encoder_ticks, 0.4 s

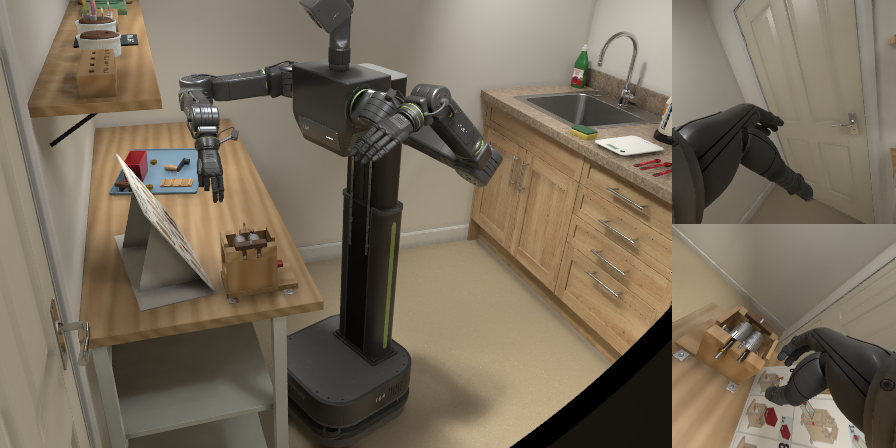R joints 87 22 -87 95 82 -54 7, 512 71 230, 2 2 -100, 39 92 2, 39, tips 12 14 105, 20 65 105, 5 65 105, -8 34 56, -17 33 50. L joints 133 114 -89 118 84 -66 37, 390 502 451, 57 -25 -79, -79 -45 -42, 81, tips 13 10 103, 18 -89 104, 3 -90 105, -11 -90 102, -24 -88 86. Torso joints 808. Base. Camera 1191 1396 924, -56 -68 -47, -78 62 2
3039,2296,1061,3126,2982,1430,2133,39,12,14,105,20,65,105,5,65,105,-8,34,56,-17,33,50,3559,3346,1036,3393,3004,1296,2471,81,13,10,103,18,-89,104,3,-90,105,-11,-90,102,-24,-88,86,808,0,0,2048

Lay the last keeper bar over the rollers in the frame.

3021,2544,1067,3250,3029,1439,2048,39,12,13,105,20,65,106,5,65,105,-8,34,56,-17,33,50,3559,3345,1037,3391,3004,1295,2470,81,13,10,103,18,-89,104,3,-90,105,-11,-90,102,-24,-88,86,807,0,0,2048
